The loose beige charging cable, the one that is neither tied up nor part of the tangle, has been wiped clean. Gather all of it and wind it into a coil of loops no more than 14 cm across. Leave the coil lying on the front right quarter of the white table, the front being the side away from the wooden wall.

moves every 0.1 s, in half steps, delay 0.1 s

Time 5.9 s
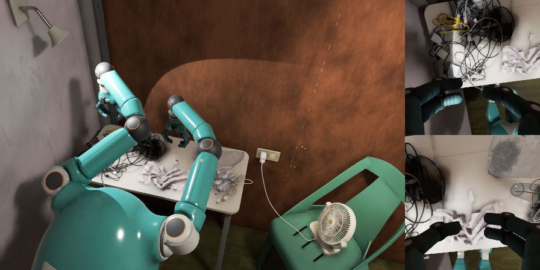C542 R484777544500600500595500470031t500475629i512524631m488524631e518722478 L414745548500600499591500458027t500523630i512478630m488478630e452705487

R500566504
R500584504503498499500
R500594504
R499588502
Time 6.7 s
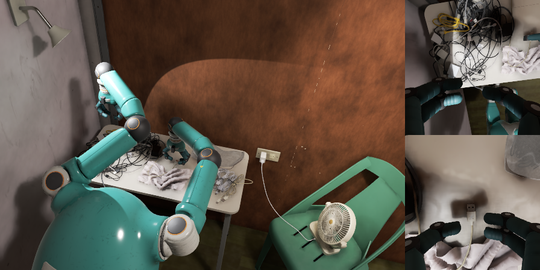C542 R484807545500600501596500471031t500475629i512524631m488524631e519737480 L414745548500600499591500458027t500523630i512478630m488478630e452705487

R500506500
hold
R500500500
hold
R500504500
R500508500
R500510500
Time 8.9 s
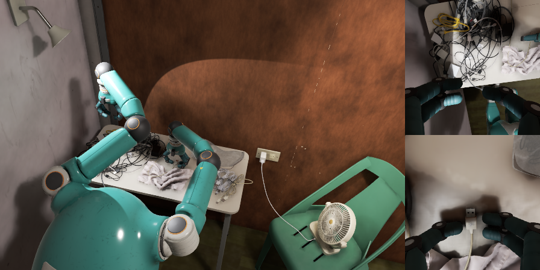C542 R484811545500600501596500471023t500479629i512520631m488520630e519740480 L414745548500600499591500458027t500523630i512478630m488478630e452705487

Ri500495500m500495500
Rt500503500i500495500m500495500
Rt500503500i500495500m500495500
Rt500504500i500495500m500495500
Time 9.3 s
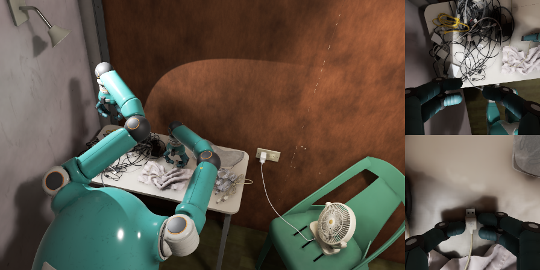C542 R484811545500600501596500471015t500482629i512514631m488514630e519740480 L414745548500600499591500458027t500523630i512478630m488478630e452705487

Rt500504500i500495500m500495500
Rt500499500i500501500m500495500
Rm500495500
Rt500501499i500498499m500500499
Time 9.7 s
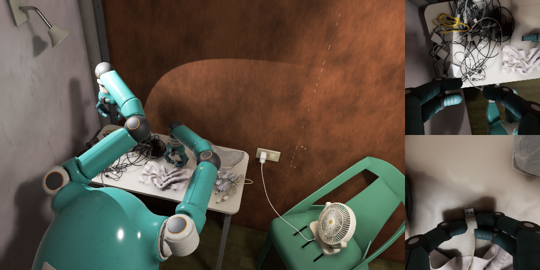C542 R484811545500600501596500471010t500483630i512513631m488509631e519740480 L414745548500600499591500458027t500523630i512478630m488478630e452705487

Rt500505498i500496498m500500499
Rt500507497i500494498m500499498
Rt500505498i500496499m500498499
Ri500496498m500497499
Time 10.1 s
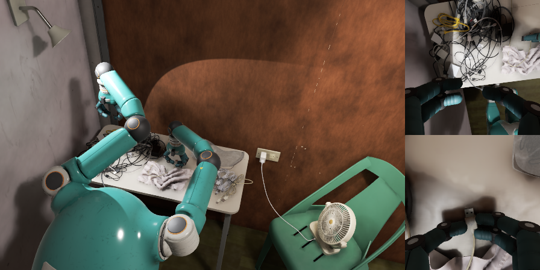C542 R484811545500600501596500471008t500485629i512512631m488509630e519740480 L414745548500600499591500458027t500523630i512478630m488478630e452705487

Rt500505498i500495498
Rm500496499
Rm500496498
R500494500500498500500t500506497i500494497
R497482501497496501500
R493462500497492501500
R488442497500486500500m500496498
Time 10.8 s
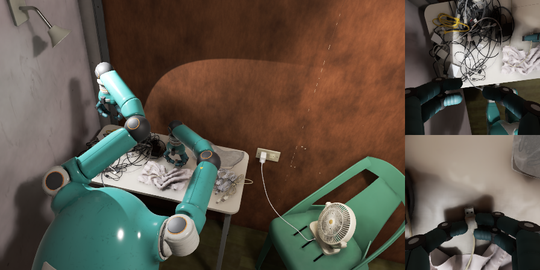C542 R484808545500600499596500473008t500485629i512512631m488509630e518738480 L414745548500600499591500458027t500523630i512478630m488478630e452705487

R484422495507482500500
R481402496518480497500e522432485
R481386496528478495500e531416474
R479372492537474496500
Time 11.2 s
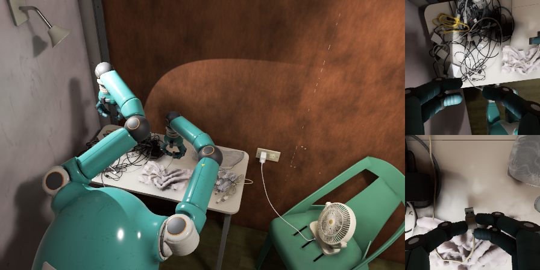C542 R480790545501600509599500486008t500485629i512512631m488508630e522724477 L414745548500600499591500458027t500523630i512478630m488478630e452705487

R479364492540472498500t500507497i500493497m500495498
R479354492543472502500
R482350492544470504500t500507496e543434449
R484346491545470505500e543442446
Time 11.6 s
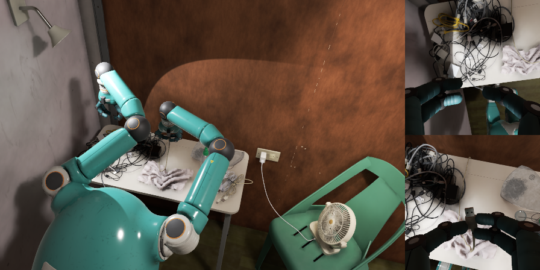C542 R476760543497592539600501507008t500485630i512512631m488508630e532709467 L414745548500600499591500458027t500523630i512478630m488478630e452705487

R486348492546472508500e540452447
R490350494545472510500e541466450
R494350494544472512500e539476453
R497354494542474515500e536486458
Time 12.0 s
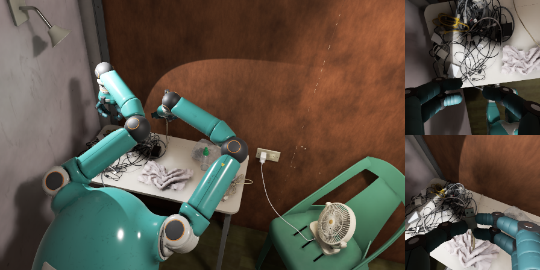C542 R473727542480573565596500529008t500485630i512512631m488508631e540701456 L414745548500600499591500458027t500523630i512478630m488478630e452705487

R498356492539476516500e528488463
R501358494535478516500
R502358497527480513500
R504362498519482511500
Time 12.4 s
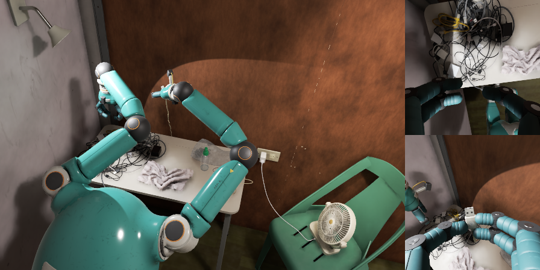C542 R472695541461550577589500545008t500485630i512512631m488508631e544698451 L414745548500600499591500458027t500523630i512478630m488478630e452705487

R502364497516484509500
R505368496514484508500e462466506
R505372496511486509500e454462503
R505380496511490509500
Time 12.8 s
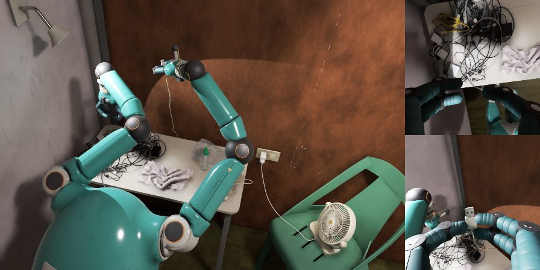C542 R472665540448538576582500557008t500485630i512512631m488508631e536692452 L414745548500600499591500458027t500523630i512478630m488478630e452705487

R504396498510492506500
R504410498507494504500
R504432498505498503500
R501456498507500504500
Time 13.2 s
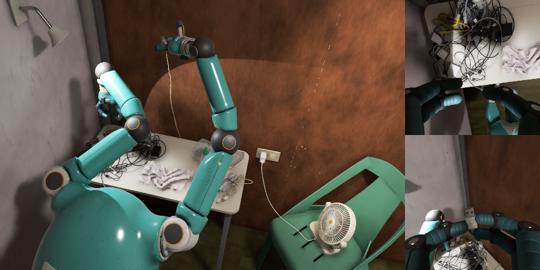C542 R473643539441532575579500562008t500485630i512512631m488508631e523683453 L414745548500600499591500458027t500523630i512478630m488478630e452705487

R504476500507502504500
hold
hold
hold
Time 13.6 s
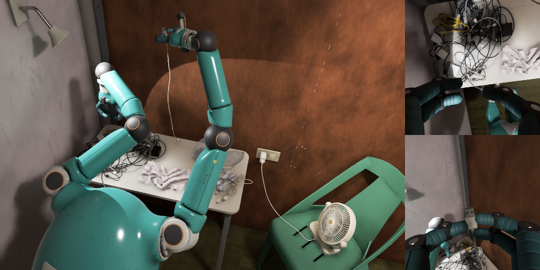C542 R473638539441528576579500561008t500485630i512512631m488508631e522683453 L414745548500600499591500458027t500523630i512478630m488478630e452705487

R500500500
hold
hold
hold
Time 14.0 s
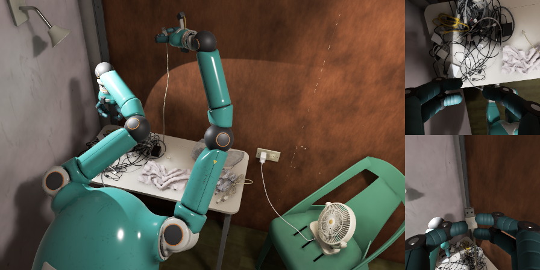C542 R473638539441528576579500561008t500485630i512512631m488508631e522683453 L414745548500600499591500458027t500523630i512478630m488478630e452705487

hold
hold
hold
hold
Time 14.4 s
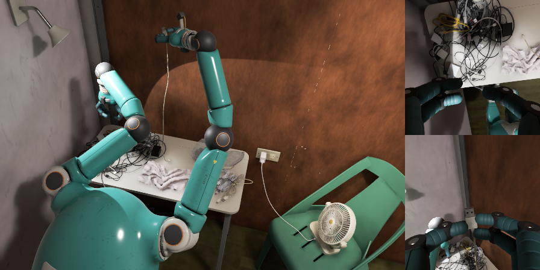C542 R473638539441528576579500561008t500485630i512512631m488508631e522683453 L414745548500600499591500458027t500523630i512478630m488478630e452705487

hold
hold
hold
hold
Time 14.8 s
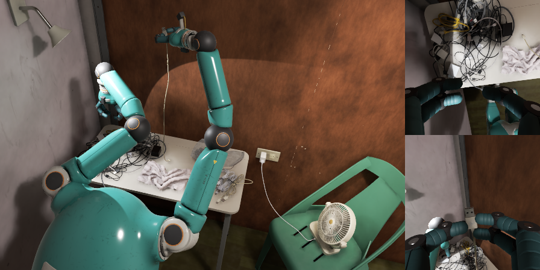C542 R473638538441528576579500561008t500485630i512512631m488508631e522683453 L414745548500600499591500458027t500523630i512478630m488478630e452705487

hold
hold
hold
hold
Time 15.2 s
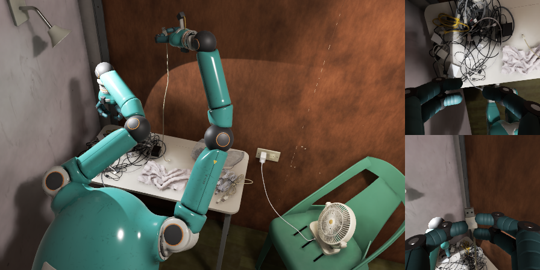C542 R473638538441528576579500561008t500485630i512512631m488508631e522683453 L414745548500600499591500458027t500523630i512478630m488478630e452705487

hold
hold
R500508496498498499500
R502516489495494497500
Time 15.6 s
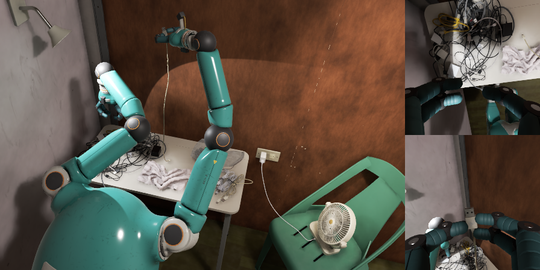C542 R473639538441528576579500561008t500485630i512512631m488508631e523683453 L414745548500600499591500458027t500523630i512478630m488478630e452705487

R509530484497492498500
R516542480498490499500
R523554472497488498500e570540487
R526562464495488497500e571538481
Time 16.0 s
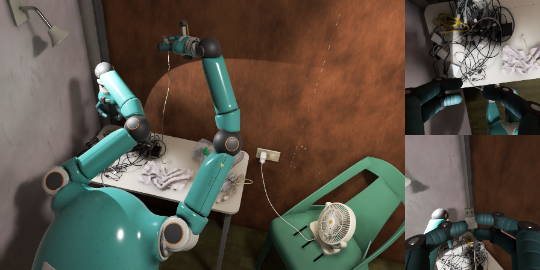C542 R476648534437531571574500567008t500485630i512512631m488508631e533689452 L414745548500600499591500458027t500523630i512478630m488478630e452705487

R531570455494488494500
R536576449494488494500
R543578442494488494500
R547580435492488493500
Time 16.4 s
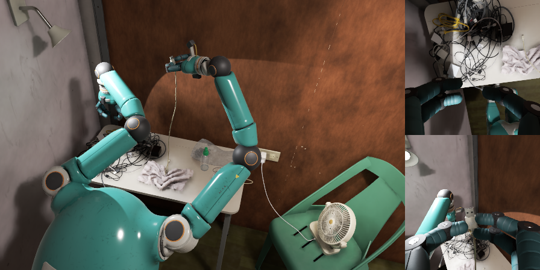C542 R483664523432537564569500573008t500485630i512512631m488508631e550700446 L414745548500600499591500458027t500523630i512478630m488478630e452705487

R550582430492488493500e568550442
R553584429493488492500e564550433
R556582431493486492500e555548433
R559582437493484492500
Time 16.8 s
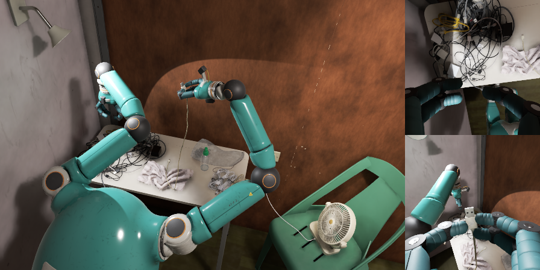C542 R495683507430543556562500578008t500485630i512512631m488508631e564711432 L414745548500600499591500458027t500523630i512478630m488478630e452705487

R560582449493482492500
R558582460493480492500
R557580478491476488500
R554576494489472482500
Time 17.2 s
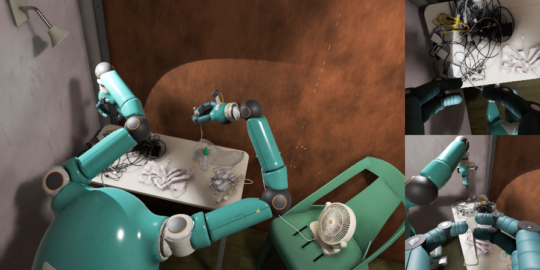C542 R507700498426551543550500586008t500485630i512512631m488508631e571721422 L414745548500600499591500458027t500523630i512478630m488478630e452705487

R548574516489468480500
R545574533491464479500
R540572546491462479500e473508579
R532568553494460478500e462504589 L502498501503500499500
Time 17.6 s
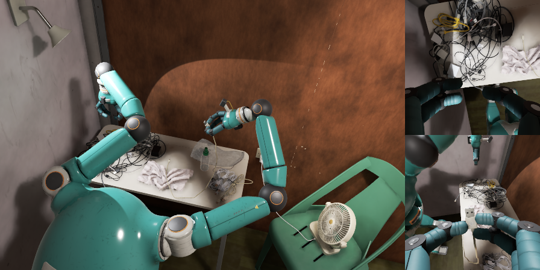C542 R518716504426564520526500597008t500485630i512512631m488508631e568725434 L414745548500600499591500458027t500523630i512478630m488478630e452705487

R518564552496460479500e455500585 L509482505511498497500
R507562548498460480500 L520462509523494492500
R492556537499464481500 L535438516540488486500
R479552525501466482500 L548418521555484481500
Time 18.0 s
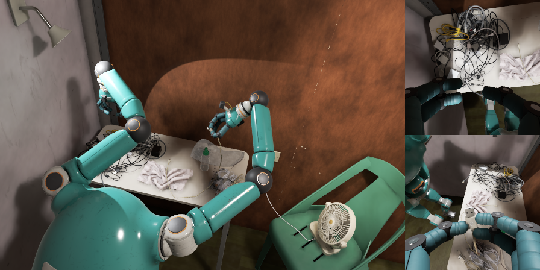C542 R520729513433574498497501600008t500485630i512512631m488508631e558725451 L418737551505599517593502463027t500523630i512478630m488478630e454703482

R465548505503470483500e479498525 L558410524564482477500e535520444
R454548492505470484500e492500509 L563408527571480477500e544562461
R447548481505470484500e497508505 L564416525572480475500e547592471
R442550473504468486500e498516508 L565426524571482477500e540610484
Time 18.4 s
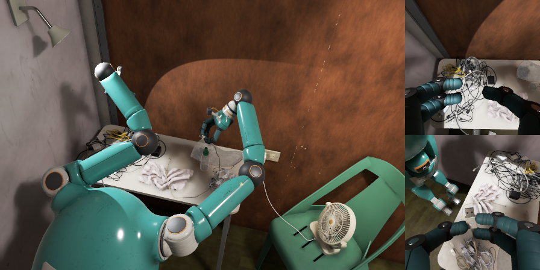C542 R511740512444582485474500597008t500485630i512512631m488508631e555726455 L431717557514576564597501478027t500523630i512478630m488478630e463714472

R447544472505468487500e497510505 L555442520563484479500e529628510
R454540476507468488500e495498504 L548460516555486481500e511642532
R457540478506466490500e493496508 L547470515551486483500e497640537
R457548475507458488500e489498512 L551476516554486483500e487646527
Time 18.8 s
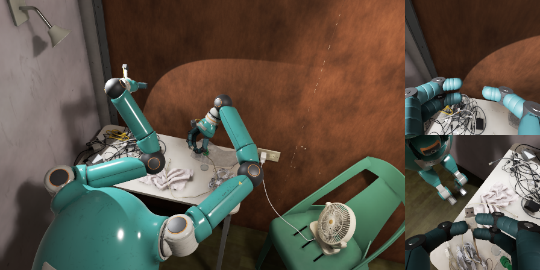C542 R501750506457587476451499587008t500485630i512512631m488508631e554727457 L442706562513540591599494488027t500523630i512478630m488478630e466742477

R458558473511448485500e484496516 L557480517560484480500e475650515
R458562476515436486500e481494521 L563488516552496477500e469630514
R460568477517424487500e475496523 L565498515537512475500e465596521
R465568480518418489500e474504524 L567504516511534476500e463550548
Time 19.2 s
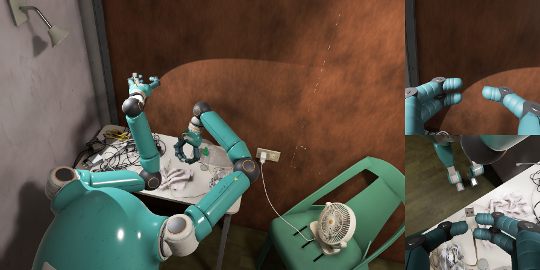C542 R493764500480593470417499555008t500485630i512512631m488508631e549726461 L456702565514503599597481487027t500522630i512478630m488478630e460768480

R474564485520414493500e477498519 L572506516489558480500e458512577
R483558493519412495500e482502515 L575510514478572483500e455488590
R489548498517412498500e487512515 L576514512474574485500e468476567
R498540503513412501500e491520511 L575518511474574485500
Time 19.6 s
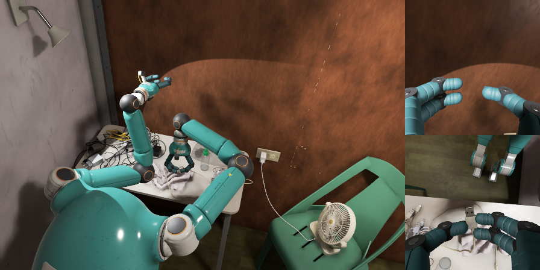C542 R489777499501597477400500493008t500485630i512512631m488508631e545728465 L473704567558509581578464448027t500522630i512478630m488478630e452767495

R506528506510412503500e497502505 L573518510474574485500
R516522505505414503500e503492495 L563522511472576484500e497474517
R521518503505416503500e513496489 L552524509473574482500e482462538
R533516496505418503500 L539528509473568487500
